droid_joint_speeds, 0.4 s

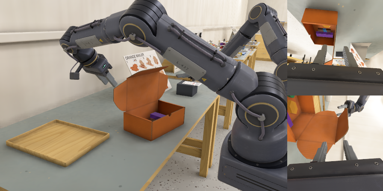R joints 26 40 1 97 74 74 -66, 537 -177 235, 38 92 -6, -18 13 97, 40. L joints 20 50 22 54 6 81 -96, 610 202 232, 0 -67 -74, 100 0 0, 40. Torso joints 514. Base. Camera -93 817 462, 62 -73 -29, -75 -66 2

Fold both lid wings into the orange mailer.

[-0.06, 0.19, -0.13, -0.87, -0.71, 0.45, -0.33, 0.63, 0.00, 0.00, 0.00, 0.01, 0.00, -0.01, 0.00, 0.63, 0.002, 0.000, 0.000, 0.000]
